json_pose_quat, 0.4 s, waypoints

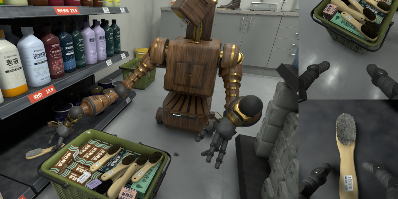R 683 -650 153, 48 -45 -75, -57 -81 12, 53, tips 0 -39 146, 23 99 132, 0 31 146, -23 98 134. L 687 147 394, 25 -59 -76, -92 -38 0, 63, tips 0 41 145, 23 -102 130, 0 -40 146, -23 -102 129. Camera 1327 136 880, -85 -28 -44, -33 94 3
{"right": {"position": [0.683, -0.650, 0.153], "rotation": [0.157, 0.899, -0.264, 0.313], "gripper": 0.053, "thumb": [0.000, -0.039, 0.146], "index": [0.023, 0.099, 0.132], "middle": [0.000, 0.031, 0.146], "ring": [-0.023, 0.098, 0.134]}, "left": {"position": [0.687, 0.147, 0.394], "rotation": [0.190, 0.781, -0.522, 0.285], "gripper": 0.063, "thumb": [0.000, 0.041, 0.145], "index": [0.023, -0.102, 0.130], "middle": [0.000, -0.040, 0.146], "ring": [-0.023, -0.102, 0.129]}}

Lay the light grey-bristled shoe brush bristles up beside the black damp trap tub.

{"right": {"position": [0.655, -0.618, 0.227], "rotation": [0.130, 0.897, -0.275, 0.321], "gripper": 0.048, "thumb": [0.000, -0.034, 0.145], "index": [0.023, 0.103, 0.129], "ring": [-0.023, 0.100, 0.131]}, "left": {"position": [0.687, 0.147, 0.395], "rotation": [0.191, 0.781, -0.522, 0.285], "gripper": 0.064, "thumb": [0.000, 0.042, 0.145], "middle": [0.000, -0.039, 0.146], "ring": [-0.023, -0.103, 0.129]}}
